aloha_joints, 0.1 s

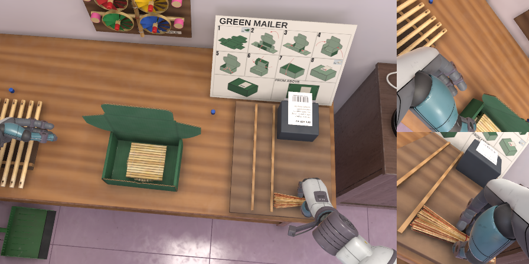R joints 32 63 -40 120 28 -63 56, 579 -322 866, 0 0 -100, 100 -5 0, 21, tips 21 36 153, 30 77 154, 6 76 154. L joints 50 66 -33 91 91 -66 82, 719 424 1052, 10 -87 -48, -54 -45 71, 55, tips 21 -20 153, 30 -96 155, 6 -96 154. Torso joints 539. Base. Camera 372 -8 2100, 32 1 -95, 2 -100 0
[0.875, 1.150, -0.581, 1.583, 1.593, -1.147, 1.436, 0.46, 0.021, -0.020, 0.153, 0.030, -0.096, 0.155, 0.006, -0.096, 0.154, 0.550, 1.095, -0.706, 2.097, 0.483, -1.107, 0.971, 0.17, 0.021, 0.036, 0.153, 0.030, 0.077, 0.154, 0.006, 0.076, 0.154, 0.539, 0.000, 0.000, 0.000]

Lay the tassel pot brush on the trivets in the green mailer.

[0.875, 1.151, -0.580, 1.584, 1.593, -1.147, 1.436, 0.46, 0.021, -0.020, 0.153, 0.030, -0.096, 0.155, 0.006, -0.096, 0.154, 0.578, 1.115, -0.713, 2.120, 0.509, -1.126, 0.978, 0.05, 0.022, 0.049, 0.150, 0.030, 0.069, 0.152, 0.006, 0.073, 0.153, 0.538, 0.000, 0.000, 0.000]
